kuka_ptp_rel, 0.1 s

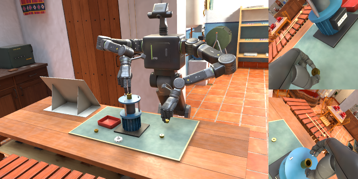R joints 104 19 -102 85 75 -58 52, 563 4 1104, 0 0 -100, 93 37 0, 41, tips 15 19 124, 24 75 126, 6 75 125, -10 40 66, -22 39 59. L joints 72 54 -98 110 39 -49 59, 462 189 899, -1 0 -100, -95 31 1, 10, tips 16 -30 124, 15 -64 125, 7 -45 62, -10 -42 56, -22 -42 51. Torso joints 378. Base. Camera 1572 613 1519, -82 -47 -33, -47 88 -7

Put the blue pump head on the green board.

R: GRIP(41.1)
L: PTP_REL {A1 -0.65, A2 -0.36, A3 -0.01, A4 -0.64, A5 -0.67, A6 0.43, A7 0.26}
L: GRIP(0.0)
